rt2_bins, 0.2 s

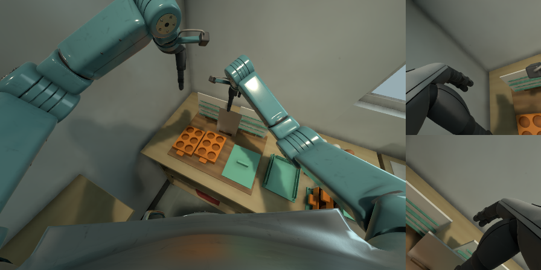R 589 -171 251, -3 2 -100, 86 -50 -3, 96, tips 15 -12 123, 21 106 124, 4 106 125. L 544 44 413, 0 0 -100, -100 0 0, 96, tips 15 12 123, 21 -106 124, 4 -106 125. Base. Head -3 55. Camera 110 -4 674, 57 -3 -82, -5 -100 0

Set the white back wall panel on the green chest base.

0 128 128 120 128 128 128 0 128 130 129 128 126 129 128 126 128 128 128 128 128 128 128 0 128 128 128 128 128 128 128 128 128 128 128 128 128 128
